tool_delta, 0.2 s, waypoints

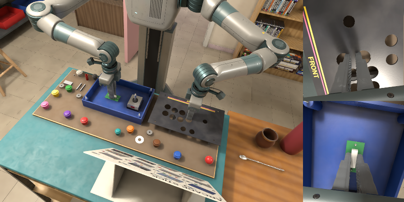R -133 780 671, 0 100 0, 32 0 95, 12. L 240 760 548, 1 100 0, -32 0 -95, 10. Base. Camera 825, 6 77 63, 100 -8 0

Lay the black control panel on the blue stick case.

R500500497500500500488 L500499482500500500490 B500500500
